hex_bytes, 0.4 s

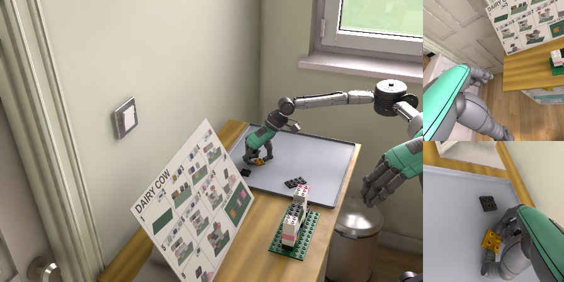R 120 909 1251, -1 100 1, -94 -1 -35, 18, tips 16 23 107, 17 68 107, 6 44 74, -10 40 66, -22 39 60. L 330 562 663, 0 100 0, 100 0 2, 96, tips 15 12 123, 21 -106 124, 4 -106 125, -13 -107 122, -28 -104 102. Base. Camera 909, -2 54 84, 100 5 0

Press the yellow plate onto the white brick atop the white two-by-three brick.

800806799800800800FE18078467F18117D17F38008007D88078007D480F8037CF800800800800800800000800800800800800800800800800800800800800800800800800800
